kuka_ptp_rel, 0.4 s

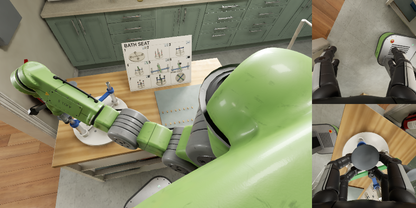R joints -27 15 60 40 123 140 154, 560 34 1061, 11 0 -99, 99 -4 11, 23, tips 18 -18 146, 18 20 146, -18 5 141, -18 -5 141. L joints 70 -12 5 92 32 -102 59, 173 461 735, 0 0 -100, 14 -99 0, 126, tips 18 74 147, 18 -74 147, -18 -74 147, -18 74 147. Torso joints 801. Base. Head -40 57. Camera 83 -44 1634, 41 -35 -84, -64 -76 0

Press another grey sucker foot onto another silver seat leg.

R: PTP_REL {A1 -0.07, A2 -0.41, A3 -1.17, A4 1.05, A5 0.81, A6 -1.14, A7 0.92}
R: GRIP(7.9)
L: PTP_REL {A1 0.18, A2 -0.07, A3 0.01, A4 0.08, A5 0.06, A6 0.00, A7 -0.19}
